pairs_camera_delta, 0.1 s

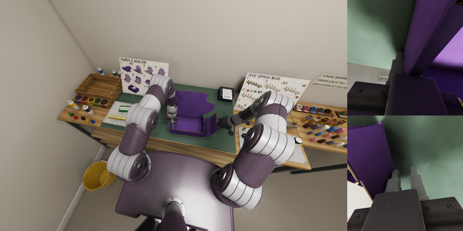R 301 91 852, -51 38 77, 85 37 38, 22. L -20 95 892, -6 81 58, 99 12 -7, 13. Base. Camera 1681, 0 -53 -85

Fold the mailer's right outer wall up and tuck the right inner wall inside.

R: position x=-18 y=-9 z=-14 rotation rx=-1.6 ry=-2.1 rz=-0.2 grip=+26 | L: position x=+0 y=+5 z=+4 rotation rx=-1.3 ry=-0.1 rz=+0.0 grip=-9 | base forward=+0 left=+0 turn_left=+0.0
